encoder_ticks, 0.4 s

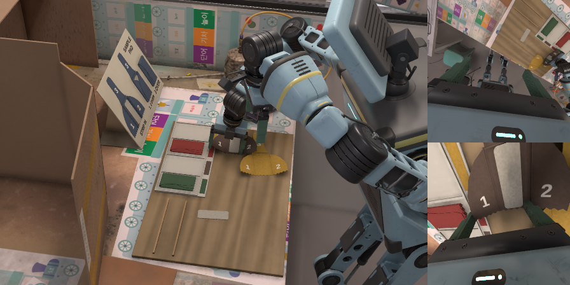R joints 82 74 -102 103 66 -52 144, 396 -443 793, 14 -2 -99, -96 26 -14, 101. L joints 146 17 -93 77 -54 106 -116, 433 70 1325, 0 0 -100, 0 -100 0, 110. Torso joints 482. Base. Camera 735 1190 2251, -14 -75 -65, -99 16 3
2978,2887,889,3224,2800,1451,3691,101,3704,2240,988,2924,1433,3255,733,110,482,0,0,2048

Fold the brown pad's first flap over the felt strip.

2928,2944,890,3333,2551,1514,3879,95,3706,2237,989,2921,1433,3256,733,110,481,0,0,2048
